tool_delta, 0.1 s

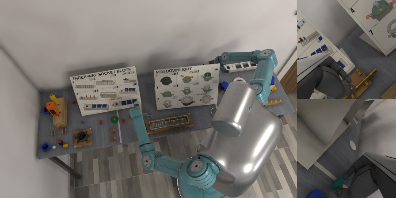R 368 1466 1067, 1 97 24, -100 0 2, 13, tips 15 26 124, 16 64 125, 6 44 71. L -124 1425 713, 0 100 0, 14 0 -99, 0, tips 15 -36 125, 16 -58 126, 6 -44 74. Base. Camera 1498, -4 87 49, 100 4 0

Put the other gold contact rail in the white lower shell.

R489500454500501498487t501514497i502487497m500500498 L500500500t500500500i500500500m500500500 B500500500
